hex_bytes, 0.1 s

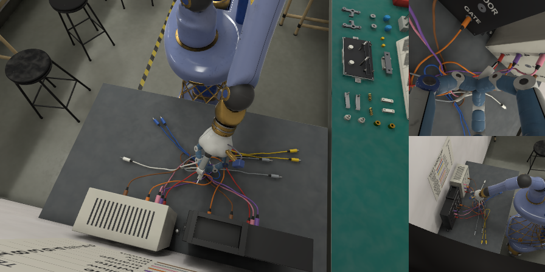R 12 650 171, -29 83 -48, -95 -29 9, 0, tips 0 -8 133, 6 4 130, -7 7 134. Base. Camera 809, 2 92 39, 100 -2 0

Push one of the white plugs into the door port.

88D78182E86F84174BF77800800800800800800800800800800800800
